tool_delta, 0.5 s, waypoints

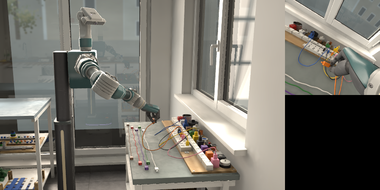R 76 496 1658, 20 96 21, 97 -22 9, 0, tips 13 37 125, 17 50 125, 6 45 63, -10 43 56, -22 42 51. Base. Camera 1434, 0 20 98, 100 -1 0

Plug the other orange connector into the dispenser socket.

R688484555502521502500t503514495i502488495m500500500r500500501l500500500
